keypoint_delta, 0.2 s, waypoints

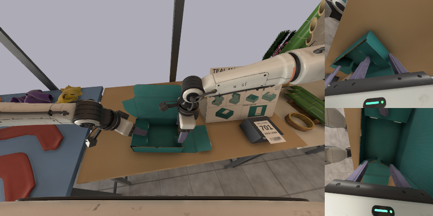R 84 463 246, -1 100 2, 1 -2 100, 82. L -118 470 258, 32 90 30, -86 14 50, 71. Base. Head 0 50. Camera 542, 0 76 64, 100 0 0

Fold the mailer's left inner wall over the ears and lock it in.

R502514501501499492502501502 L525505483457462548427532529 B500500500 E501500
